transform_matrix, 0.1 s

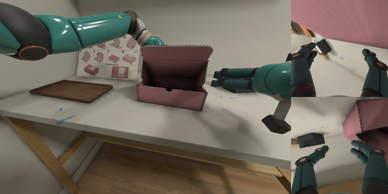R 486 -160 897, 92 14 -35, -9 98 16, 57, tips 0 -37 145, 12 38 146, -12 37 146. L 634 0 900, 6 -72 -69, 38 66 -65, 119, tips 0 69 145, 12 -67 147, -12 -67 147. Base. Head 12 28. Camera 191 18 987, 86 18 -47, 21 -98 0
right matrix: -0.370 -0.089 0.925 0.486 0.114 0.984 0.140 -0.160 -0.922 0.158 -0.354 0.897; gripper: 0.057; thumb: 0.000 -0.037 0.145; index: 0.012 0.038 0.146; middle: -0.012 0.037 0.146
left matrix: -0.924 0.377 0.063 0.634 0.220 0.659 -0.719 0.000 -0.312 -0.651 -0.692 0.900; gripper: 0.119; thumb: 0.000 0.069 0.145; index: 0.012 -0.067 0.147; middle: -0.012 -0.067 0.147
base: 0.000 0.000 0.000
head: 0.210 0.487

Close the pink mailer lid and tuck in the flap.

right matrix: -0.439 -0.103 0.893 0.489 0.092 0.983 0.159 -0.162 -0.894 0.152 -0.422 0.905; gripper: 0.059; thumb: 0.000 -0.038 0.145; index: 0.012 0.038 0.147; middle: -0.012 0.038 0.147
left matrix: -0.924 0.377 0.065 0.634 0.218 0.659 -0.720 0.000 -0.314 -0.651 -0.691 0.901; thumb: 0.000 0.068 0.146
